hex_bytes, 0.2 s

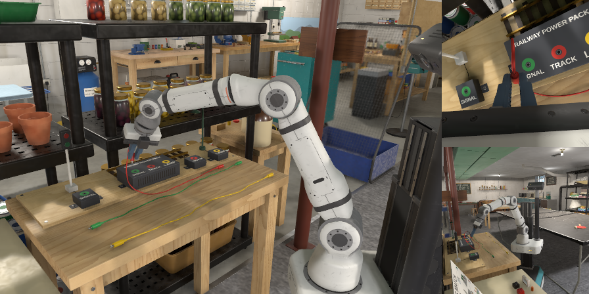R -277 454 1108, -39 86 33, 86 22 46, 11. Base. Camera 592, 1 35 94, 100 -3 0

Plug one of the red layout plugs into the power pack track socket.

87F9468527FD909683FF0800800800
